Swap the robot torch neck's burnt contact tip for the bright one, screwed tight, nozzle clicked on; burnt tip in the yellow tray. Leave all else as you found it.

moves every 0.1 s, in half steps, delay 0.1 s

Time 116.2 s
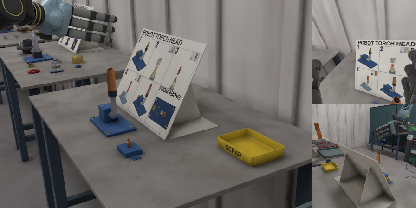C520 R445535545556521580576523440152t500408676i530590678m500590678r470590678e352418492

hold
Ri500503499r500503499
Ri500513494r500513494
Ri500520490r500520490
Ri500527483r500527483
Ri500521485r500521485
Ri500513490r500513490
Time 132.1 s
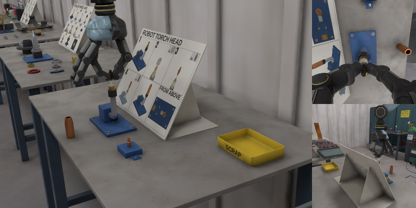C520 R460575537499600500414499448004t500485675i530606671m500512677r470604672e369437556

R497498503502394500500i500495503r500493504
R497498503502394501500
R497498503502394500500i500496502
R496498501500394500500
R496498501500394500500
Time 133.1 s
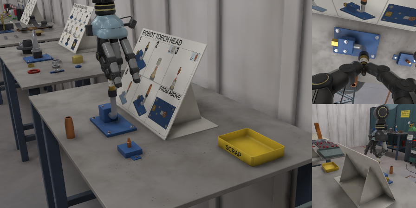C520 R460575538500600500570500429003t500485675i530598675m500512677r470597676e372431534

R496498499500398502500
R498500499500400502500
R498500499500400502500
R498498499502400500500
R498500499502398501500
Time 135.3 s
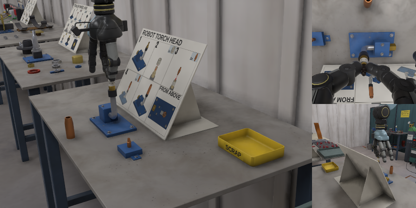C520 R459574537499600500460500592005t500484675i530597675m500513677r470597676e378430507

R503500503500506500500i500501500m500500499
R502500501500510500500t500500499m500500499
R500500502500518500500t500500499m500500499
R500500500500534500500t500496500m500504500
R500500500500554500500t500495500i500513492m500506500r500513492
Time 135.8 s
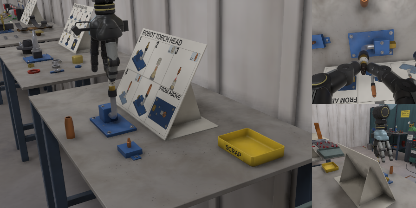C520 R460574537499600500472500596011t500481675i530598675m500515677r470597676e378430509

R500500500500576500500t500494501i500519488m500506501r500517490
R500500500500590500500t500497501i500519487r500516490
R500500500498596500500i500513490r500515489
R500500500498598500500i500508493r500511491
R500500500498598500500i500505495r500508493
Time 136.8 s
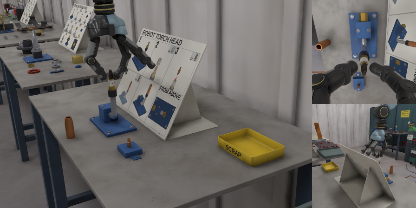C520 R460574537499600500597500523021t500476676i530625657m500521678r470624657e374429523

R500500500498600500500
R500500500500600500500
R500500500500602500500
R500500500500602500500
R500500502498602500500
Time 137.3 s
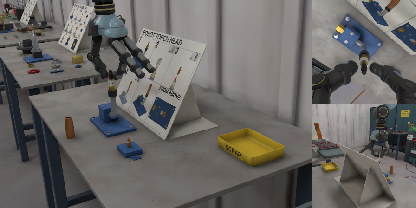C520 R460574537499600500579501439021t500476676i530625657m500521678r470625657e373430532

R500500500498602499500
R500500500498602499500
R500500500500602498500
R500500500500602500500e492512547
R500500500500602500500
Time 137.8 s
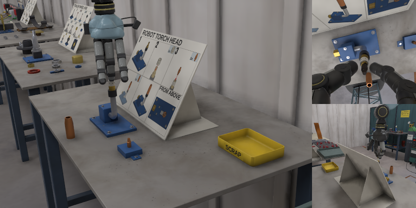C520 R460574537500600500510500401021t500476676i530625657m500521678r470625657e371432540

R500500500500602500500
R500500500498602500500
R500500498498602500500
R500500500498600499500
R500500500500600498500
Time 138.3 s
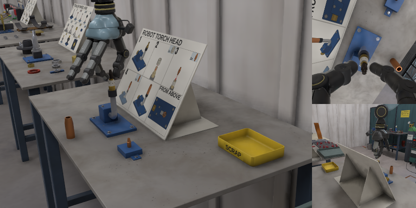C520 R460574537499600500428499430021t500476676i530625657m500521678r470625657e369435551

R500500500500602500500
R500500500500598500500
R500500500500580500500
R500500500500558500500e496524544
R500500498500530500500
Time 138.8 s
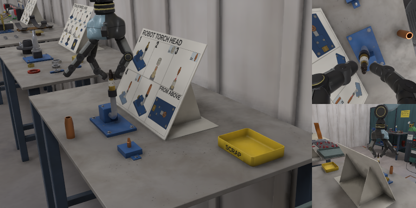C520 R460574538500600501400500503021t500476676i530625657m500521678r470625657e368441563

R500502502498510500500
hold
hold
Rt500501500
Rt500505500m500496500
Rt500505500
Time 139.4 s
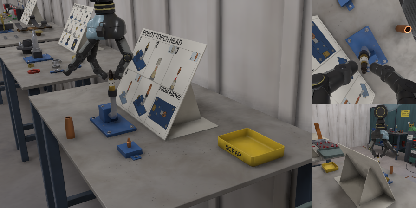C520 R460574538499600500401499511021t500477676i530625657m500521678r470625657e367443567

Rt500505500m500496500
Rt500505500m500495500
Rt500505500
Rt500505500m500495500
Rt500503499m500497499
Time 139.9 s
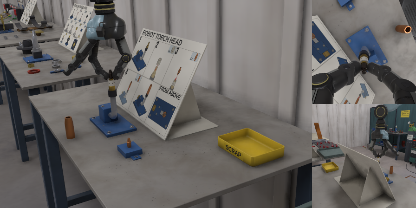C520 R460574538499600500401499511008t500484676i530625657m500515678r470625657e367443567

Rt500514494i500497502m500479490r500497502
Rt500525486i500494505m500463478r500494505
Rt500530482i500493506m500456471r500491507
R500498498500484500500t500529483i500492506m500457472r500493506
R500498498500462500500t500529484i500492506r500495503
R500498498500434500500i500492506r500498502
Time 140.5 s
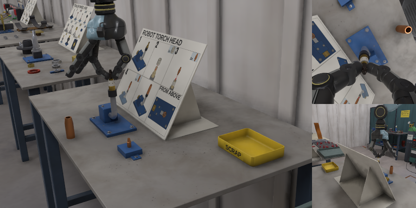C520 R460575538499600500400499508003t500486675i530617664m500513677r470612668e368443567

R500498498502412500500i500492505r500496502
R500498498502398500500i500492505r500493504
R500498498500396500500
R500498500500396500500i500493504r500493504
R500498500500396500500
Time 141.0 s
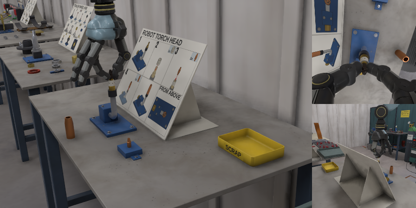C520 R460575538499600499427499432003t500486675i530605672m500513677r470603672e369436554

R500498498502394500500m500456472r500495502
R500498500502394500500
R500498500502396501500i500498501r500497501
R500498500500398502500r500497501
R502498500500400500500
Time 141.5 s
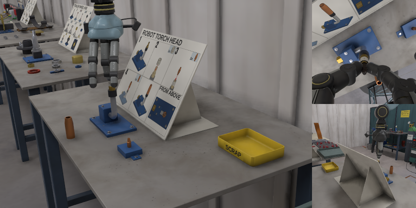C520 R460574537499600500510500400003t500486675i530599675m500513677r470597675e371432542

R500498500502400500500
R500498500502400500500
R502498500502400501500
R500498502500400502500
R500498502502400501500
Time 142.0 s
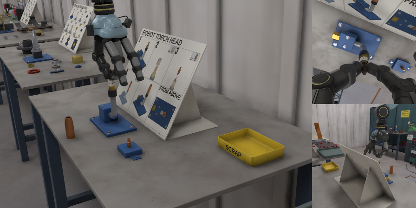C520 R460574537499600500583500444003t500486675i530599675m500513677r470595676e373430532

R500498502502400500500
R500498502502400500500
R500498502500400500500
R500500502500400502500
R500500502500400502500
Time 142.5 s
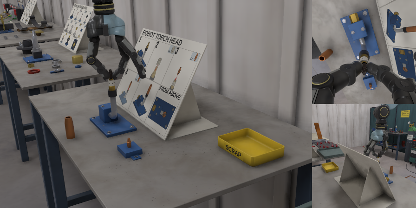C520 R460574537500600500598500520003t500486675i530599675m500513677r470595676e374429525

R500498502500400502500
R499498502500402502500
R499500502502402501500
R499500502502400500500
R499500502500400500500
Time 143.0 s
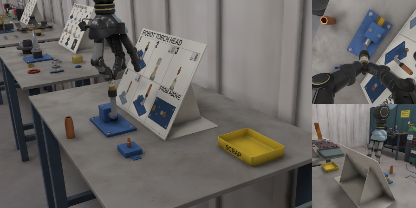C520 R460574537499600500540500592003t500486675i530599675m500513677r470595676e376429515

R499500502500400500500e505502478
R499500502500408502500
R499500502500424502500
R499500502500450500500
hold
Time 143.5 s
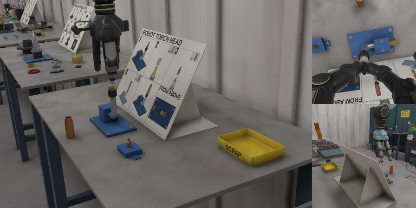C520 R460574537499600500465500594003t500486675i530599675m500513677r470595676e378429510

R497500503500494500500
hold
hold
Rt500523489i500499500m500466481
R499500502500504500500t500508497m500487495
Rt500499500i500501500m500499500
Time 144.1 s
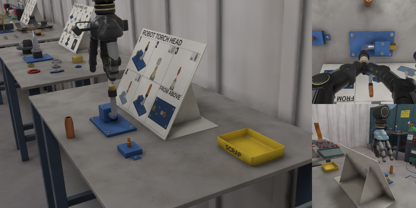C520 R460574537499600500459500591004t500485675i530598675m500513677r470595676e378429509

R498500500500506500500i500501500m500501500
R498500500500510500500t500500499
R498502500500518500500m500501499
R498502500498534500500t500498499m500502499
R500500500498554500500t500495500i500508495m500506500r500510495
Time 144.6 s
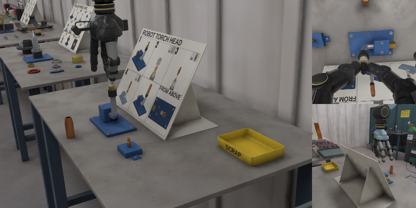C520 R460574537500600500468500595009t500482676i530599675m500515677r470595676e377429511

R500498500500576500500t500494500i500514491r500519489
R500498500500590500500i500520487m500504501r500520488
R500500500500596500500t500498500i500516489r500518488
R500500500500598500500i500511491
R500500500500598500500r500507494
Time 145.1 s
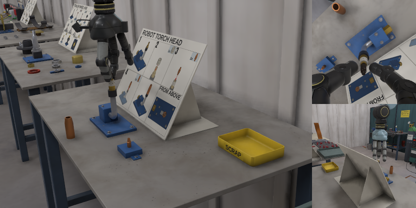C520 R460574538499600500538500592020t500477676i530620661m500520678r470620661e376429517

R500498498498598500500i500504496
R500500500498598500500i500503497
R500500502498598500500
R500500500500598500500r500501499
R500500500500598498500i500503497
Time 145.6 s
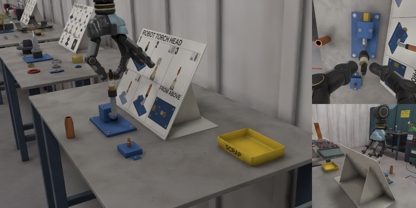C520 R460574537499600500595501531020t500476676i530619662m500520678r470624657e374429525

R500500500500600498500i500503497m500501500
R498500500500600500500i500503497
R500500500500602500500i500503497
R500500500498602500500
R499500502498602500500i500505496
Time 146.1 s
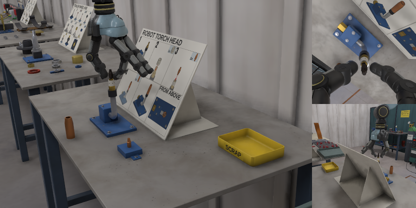C520 R460574537499600500589501454021t500476676i530616664m500521678r470624657e372430532

R498500500500602500500i500506495
R500500498500602498500i500506495
R501498498500602498500i500505496
R500500502498602500500i500505496
R500500500498602500500i500504496
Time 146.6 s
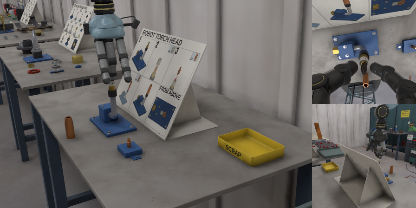C520 R460574537500600500519500402021t500476676i530620661m500521678r470625657e370432541

R500500500500602500500
R500500500500602500500i500503497
R500500500500602500500i500503497
R500500500498602500500
R500500500498602499500
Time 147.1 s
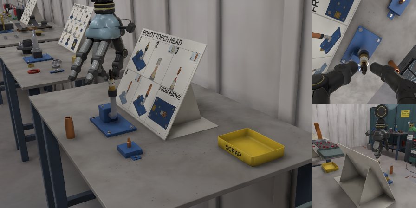C520 R460574537499600501429500430021t500476676i530621661m500521678r470625657e369437555

R500500500498602499500i500503497
R500500500500596500500
R500500500500580500500i500503497
R502500500500558500500i500503497
R500500500500530500500i500503497
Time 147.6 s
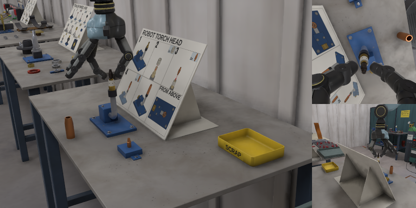C520 R460574538499600500400499503021t500476676i530619662m500521678r470625657e367442566

R500500498500510500500i500503497
R500500498i500503497
hold
Ri500508493
Rt500504500i500509492m500496500
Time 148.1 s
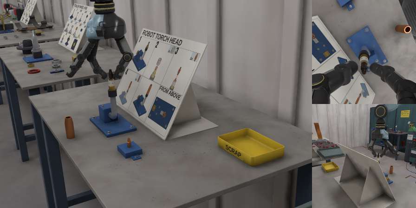C520 R460574538499600500401499511021t500476676i530616665m500521678r470625657e367443567

Rm500495500
Rt500504500
Rt500504500m500495500
Rt500504500m500495500
Rt500504500m500495500
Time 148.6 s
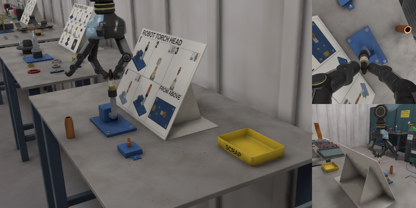C520 R460574537499600500401499511012t500481676i530620661m500516678r470625657e367443567

Rt500504500m500500499
Rt500506497i500504497m500488495r500499501
Rt500517492i500501499m500471485r500495505
Rt500527485i500496503m500457473r500493506
R500498500500484500500t500528484i500492506m500456471r500493506
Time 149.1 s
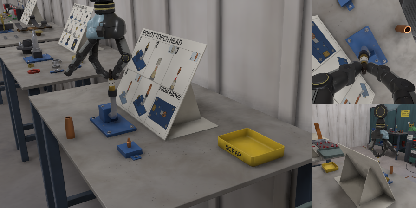C520 R460574537499600500401499511004t500485675i530620661m500512677r470621660e367443567

R500498500500462500500t500528484i500492506m500457472r500492506
R500498500500434500500i500492506r500492506
R500498500500412500500t500528485i500492505r500492506
R500498500500400500500i500492505r500492505
R500498500502396500500i500492505r500493505
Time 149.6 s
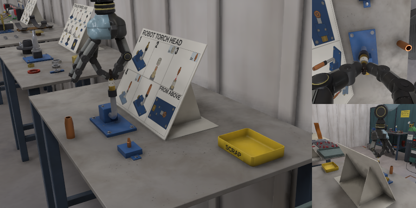C520 R460574537499600500407499462003t500485675i530608669m500512677r470610669e368439561

R500498500502394500500i500492505r500494503
R500498500502394500500
R500498500500396500500r500499500
R500498500500396500500i500499500r500496502
R500498500502396500500r500494503
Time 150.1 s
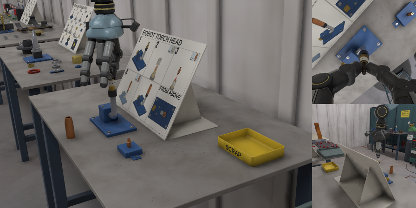C520 R460574537499600499483499401003t500485675i530599675m500512677r470603673e370433546

R500498500502398501500
R500498500502400501500i500497501
R500500502500400500500r500497501
R500498502502400500500i500496501
R500498502502400500500
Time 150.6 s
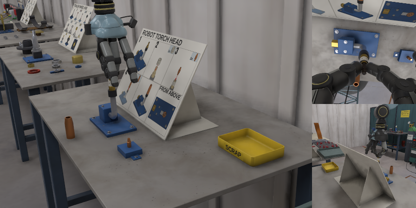C520 R460574537500600499566500425003t500486675i530596676m500512677r470595676e372430536

R500500502502400501500
R500500502500400502500
R500500502500400502500
R500500502502400501500
R500500502502400501500
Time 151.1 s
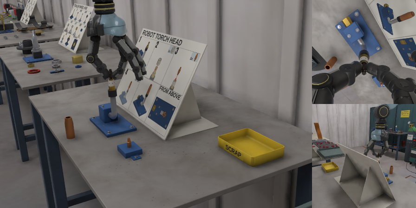C520 R460574537500600500600500502003t500485675i530594676m500512677r470595676e373429526

R500500502500402500500
R499500502500400500500
R499500502500400502500
R499500502500400502500
R499500502500400502500
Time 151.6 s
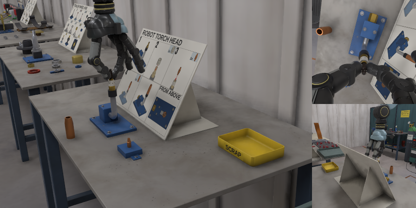C520 R460574537500600500569501572003t500485675i530594676m500512677r470595676e375429520

R499500502500400502500e507500476
R499500502500400502500
R499500502500400500500
R498500500500410500500
R498500500500426500500
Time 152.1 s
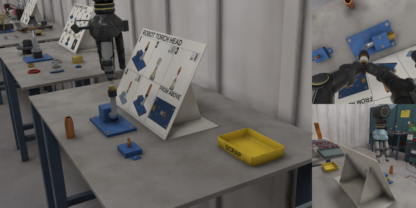C520 R460574537500600500481500598003t500485675i530594676m500512677r470595676e377429511

R499500502500450502500
hold
R499500502500494500500
hold
hold
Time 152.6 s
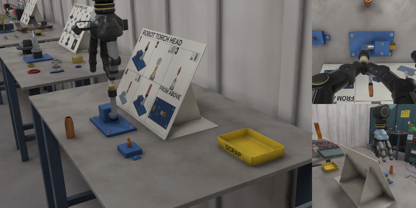C520 R460574537500600500459500591003t500485675i530594676m500512677r470595676e377429509

Rt500522489m500466481
R498500500500504500500t500508497m500488495
Rt500499500m500499500
R498500500500506500500m500501500
R500502500500510500500
R500502500500518500500t500500499m500500499
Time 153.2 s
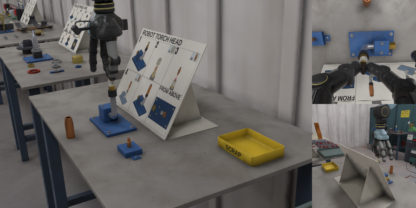C520 R460574537500600500463500593008t500483675i530594676m500514678r470595676e377429509

R500500500500534500500t500498500i500502499m500503500r500502499
R498500500498554500500t500494500i500511495m500507500r500511494
R498500500498576500500t500493500i500516491m500507500r500519489
R500500500500590500500t500495500i500520488m500504500r500520488
R502498500500596500500t500499500i500518488r500517488
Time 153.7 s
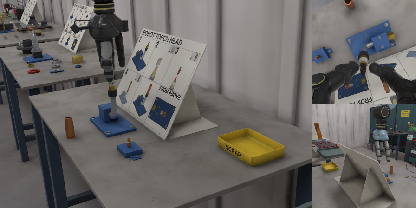C520 R460574538500600500513500599021t500476675i530610668m500521677r470612666e376429514

R500498500500598500500i500513491r500511492
R500500500500598500500i500507494r500507494
R500500500500598500500i500503497
R500500498498598500500t500500501i500502498
R500500500498598500500r500501499
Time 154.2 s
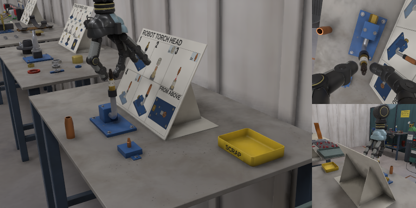C520 R460574537499600500579500561021t500477675i530623658m500521678r470624658e375429520

R500500502500596500500
R500500500500596498500
R500500498500598500500
R498500500498598500500
R500500500498600500500
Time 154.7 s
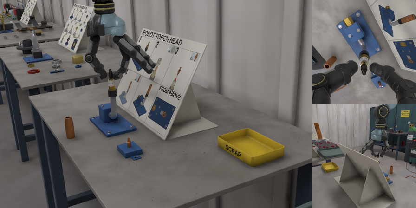C520 R460574537499600501598501480021t500476676i530625657m500521678r470624657e373429528

R500500500500602500500
R500500500500602498500
R500498500500602498500
R500498502498602500500
R500500500500602500500
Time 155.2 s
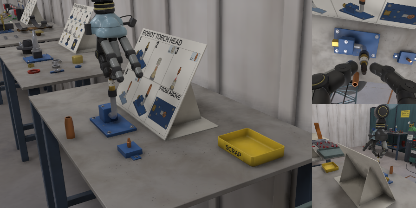C520 R460574537500600500546500411021t500477676i530625657m500521678r470624657e371431537

R500502500500602500500
R500500500500602500500
R500498500498602500500
R500500500498600500500
R500500500498600499500
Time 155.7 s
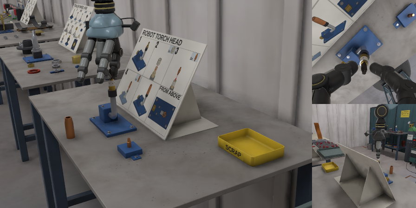C520 R460574537499600500451500413021t500477676i530625657m500521678r470624657e369434549

R500500500500602498500
R500500500500602500500
R500500500500602500500
R500500500500598500500
R498500500500582500500
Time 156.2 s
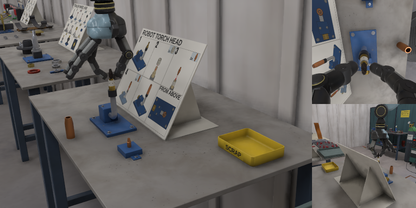C520 R460574537500600500402500483021t500477676i530625657m500521678r470624657e367439561

R500500500498562500500e497524540
R502500500498534500500
hold
hold
R500500498
